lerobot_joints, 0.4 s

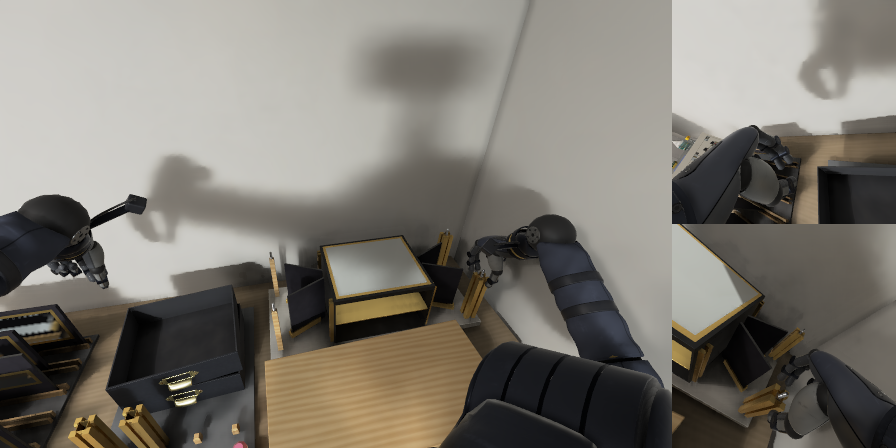R joints -30 39 65 101 52 -78 -7, 264 -686 165, -2 -2 -100, 85 -53 0, 42, tips 15 18 125, 24 75 126, 6 75 126, -10 41 65, -22 39 59. L joints 91 1 -93 51 57 -68 63, 732 -14 270, 5 2 -100, -99 -10 -6, 17, tips 15 -31 125, 24 -63 126, 6 -63 126, -10 -40 66, -22 -39 59. Torso joints 760. Base. Head -43 35. Camera 114 -60 688, 60 -56 -57, -68 -73 0
{"right_j1.pos": -30.4, "right_j2.pos": 39.4, "right_j3.pos": 65.5, "right_j4.pos": 101.2, "right_j5.pos": 51.9, "right_j6.pos": -77.5, "right_j7.pos": -6.9, "right_grip.pos": 44, "right_thumb_x.pos": 15.0, "right_thumb_y.pos": 18.1, "right_thumb_z.pos": 124.5, "right_index_x.pos": 23.8, "right_index_y.pos": 75.1, "right_index_z.pos": 125.6, "right_middle_x.pos": 6.4, "right_middle_y.pos": 75.3, "right_middle_z.pos": 125.7, "right_ring_x.pos": -9.9, "right_ring_y.pos": 41.3, "right_ring_z.pos": 64.7, "right_little_x.pos": -21.7, "right_little_y.pos": 39.4, "right_little_z.pos": 59.1, "left_j1.pos": 91.3, "left_j2.pos": 1.0, "left_j3.pos": -93.1, "left_j4.pos": 50.8, "left_j5.pos": 57.3, "left_j6.pos": -67.9, "left_j7.pos": 63.1, "left_grip.pos": 18, "left_thumb_x.pos": 15.0, "left_thumb_y.pos": -31.1, "left_thumb_z.pos": 124.5, "left_index_x.pos": 24.1, "left_index_y.pos": -63.1, "left_index_z.pos": 125.7, "left_middle_x.pos": 5.9, "left_middle_y.pos": -63.2, "left_middle_z.pos": 125.9, "left_ring_x.pos": -9.9, "left_ring_y.pos": -39.8, "left_ring_z.pos": 66.0, "left_little_x.pos": -21.7, "left_little_y.pos": -38.6, "left_little_z.pos": 59.5, "t1.pos": 759.6, "forward.pos": 0.0, "left.pos": 0.0, "turn_left.pos": 0.0, "pan.pos": -43.0, "tilt.pos": 34.9}

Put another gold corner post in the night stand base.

{"right_j1.pos": -30.9, "right_j2.pos": 42.2, "right_j3.pos": 68.7, "right_j4.pos": 102.7, "right_j5.pos": 53.6, "right_j6.pos": -82.1, "right_j7.pos": -5.2, "right_grip.pos": 44, "right_thumb_x.pos": 15.1, "right_thumb_y.pos": 18.5, "right_thumb_z.pos": 124.5, "right_index_x.pos": 23.8, "right_index_y.pos": 75.2, "right_index_z.pos": 125.5, "right_middle_x.pos": 6.4, "right_middle_y.pos": 75.8, "right_middle_z.pos": 126.0, "right_ring_x.pos": -9.9, "right_ring_y.pos": 40.4, "right_ring_z.pos": 65.6, "right_little_x.pos": -21.5, "right_little_y.pos": 39.1, "right_little_z.pos": 58.8, "left_j1.pos": 91.3, "left_j2.pos": 1.0, "left_j3.pos": -93.1, "left_j4.pos": 50.8, "left_j5.pos": 57.3, "left_j6.pos": -67.9, "left_j7.pos": 63.1, "left_grip.pos": 18, "left_thumb_x.pos": 15.1, "left_thumb_y.pos": -31.1, "left_thumb_z.pos": 124.5, "left_index_x.pos": 24.1, "left_index_y.pos": -63.2, "left_index_z.pos": 125.7, "left_middle_x.pos": 5.9, "left_middle_y.pos": -63.6, "left_middle_z.pos": 125.9, "left_ring_x.pos": -9.9, "left_ring_y.pos": -39.7, "left_ring_z.pos": 65.9, "left_little_x.pos": -21.5, "left_little_y.pos": -38.6, "left_little_z.pos": 59.6, "t1.pos": 759.6, "forward.pos": 0.0, "left.pos": 0.0, "turn_left.pos": 0.0, "pan.pos": -43.0, "tilt.pos": 35.0}
